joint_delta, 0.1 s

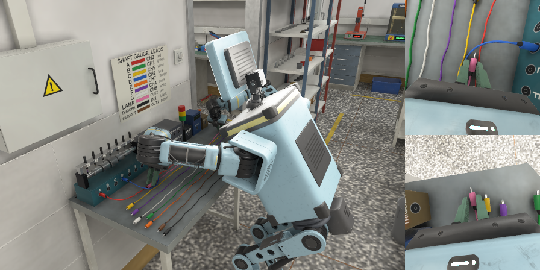R joints 131 55 -111 103 -110 97 -46, 519 -417 20, 3 -50 -87, -100 -7 1, 17. L joints 133 30 -115 98 -96 97 -25, 528 253 20, 0 51 -86, 100 -1 0, 17. Torso joints 325. Base. Camera -297 1140 829, 47 -77 -44, -86 -51 -3

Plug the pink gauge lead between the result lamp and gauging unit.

R497499499499498497502500 L499500499500499499501500
